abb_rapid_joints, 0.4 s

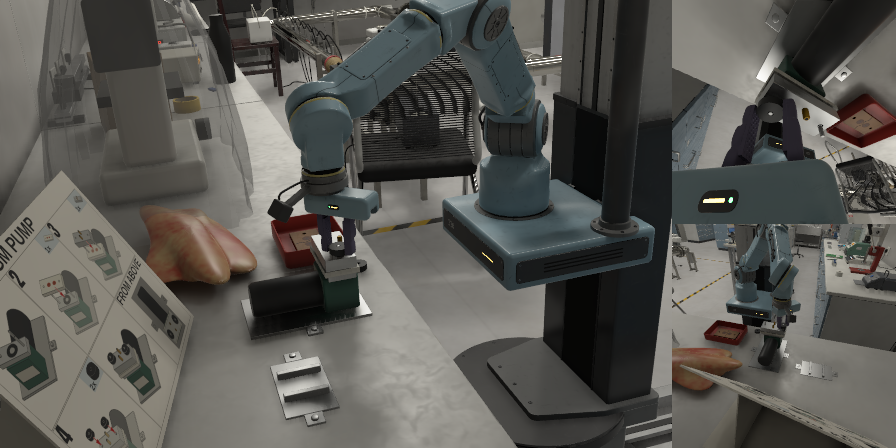R joints -52 43 -29 77 0 77 133, 547 344 121, 0 0 -100, 71 -70 -1, 28. Torso joints 399. Camera 754 1292 570, -21 -89 -40, -96 26 -8
MoveAbsJ [-51.6,42.9,-29.3,77.1,0.0,77.4,132.5], vmax, fine, tool0;
g_MoveTo 27.9;
Set_torso [398.9];

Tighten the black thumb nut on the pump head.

MoveAbsJ [-58.0,44.4,-40.6,79.5,7.7,79.5,164.9], vmax, fine, tool0;
g_MoveTo 0.0;
